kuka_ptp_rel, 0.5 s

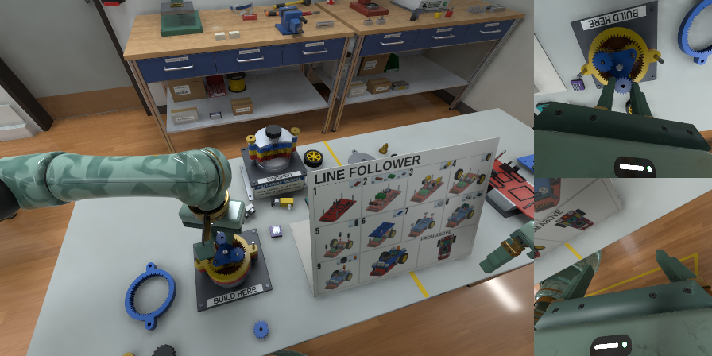R joints -6 52 26 115 164 164 111, 298 -496 115, -11 0 -99, 1 -100 0, 110. L joints 78 33 -90 121 106 -109 115, 364 99 104, 1 0 -100, 15 99 0, 27. Torso joints 335. Base. Head 0 50. Camera 144 0 567, 64 0 -77, 0 -100 0

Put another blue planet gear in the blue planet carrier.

L: PTP_REL {A1 -1.79, A2 -0.20, A3 -0.37, A4 -1.09, A5 -2.42, A6 0.94, A7 -1.16}
L: GRIP(0.9)
